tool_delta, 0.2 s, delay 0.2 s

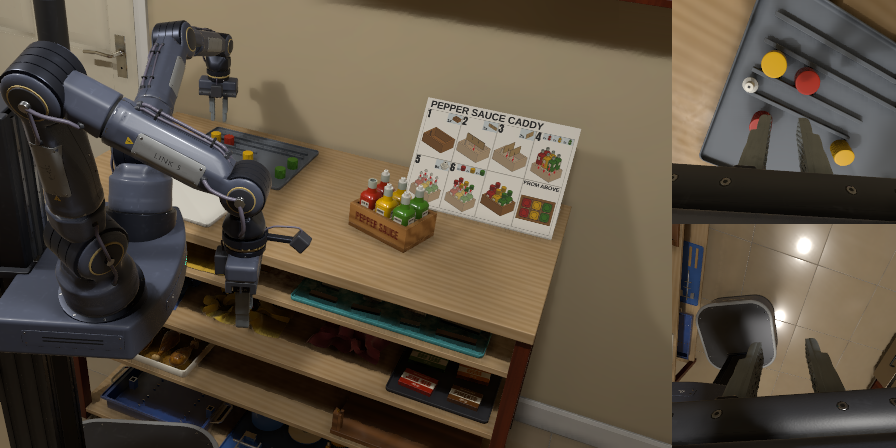R -97 720 937, 0 100 0, -1 0 -100, 40. L -297 855 2068, 0 100 0, 100 0 -1, 24. Base. Camera 962, 4 50 86, 100 -7 0

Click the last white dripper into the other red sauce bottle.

R500500500 L527452536500500492500 B500500500
